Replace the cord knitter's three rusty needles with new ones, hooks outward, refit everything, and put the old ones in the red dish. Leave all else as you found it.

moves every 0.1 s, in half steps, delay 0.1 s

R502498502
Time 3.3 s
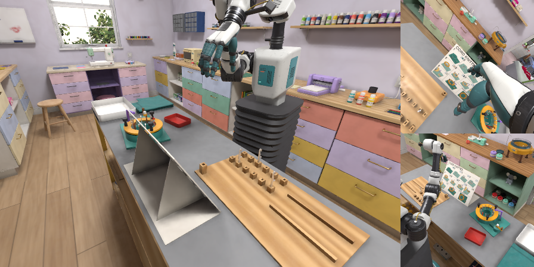C527 R515525407500600500432500427096t515488623i521606624m504606625r487607622l472604602e535537478

Rm500498500
Ri498500500m500481499r500489501l500498501
R504496500i496500500m500456485r500458494l502476507
Ri495500500m502444462r502436467l506446496
Rm502458456r503448447l507439468
Ri498500500m502482468r502476456l504462454
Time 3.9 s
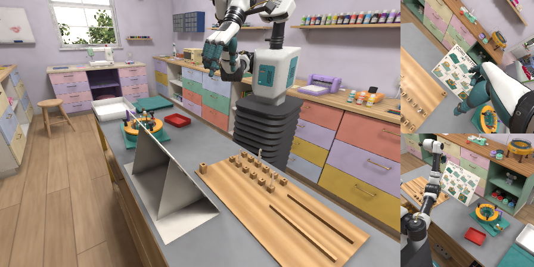C527 R515525407500600500432500427073t515488623i516605624m505548592r489543591l477551598e535536478

Rl502488463
Rm500499494l500500483
Rm500500496r500501495l501500494
Rr500501496
R496500500498502502500
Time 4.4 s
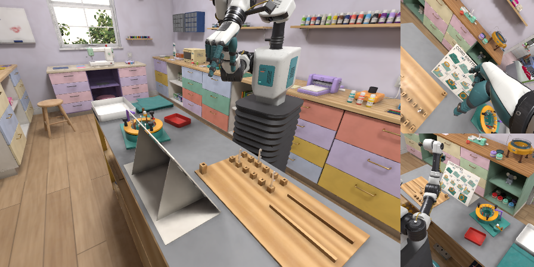C527 R515525407500600500432500427072t515488623i516605624m506544575r490540567l479539560e535536478

R486502498498508502500
R474506496496514504500
R462506496494516506500
R448512496492522506500
R436514496490526508500
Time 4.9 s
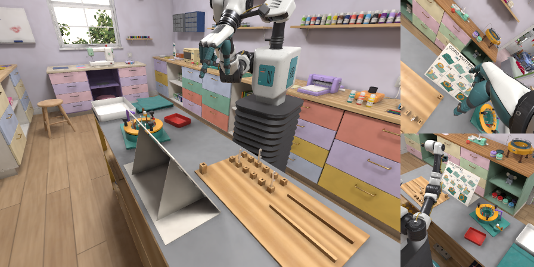C527 R506527405496600496423495436072t515488623i516605624m506544575r490540567l479539559e533538479

R426518498488530510500
R416520502486534514500
R404520508486538518500
R396522514484540522500
R388522520484540526500
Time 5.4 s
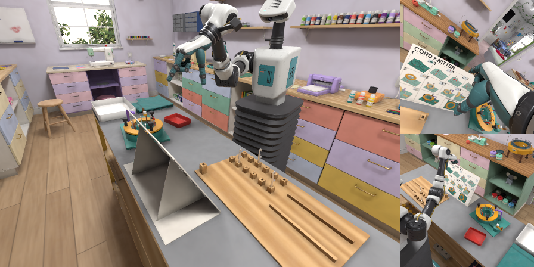C527 R481533406481597487409477465072t515488623i516606624m506544575r490540567l479539559e529545481

R382522528484540530500
R378518538484540532500
R376516548484540538500
R380512556486538544500
R384510562488534548500
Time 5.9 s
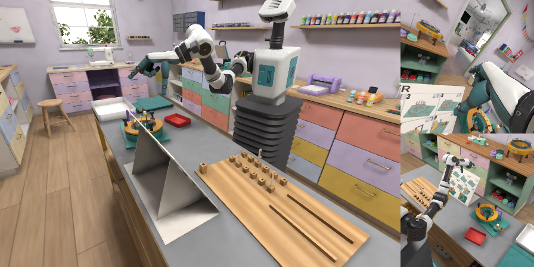C527 R447539417447584487415447503072t515488623i516606624m506544575r490540567l479539559e523555486

R390504566492530552500
R398500570496524554500
R410498568500516556500
R422498566504510560500
R436500558510502560500
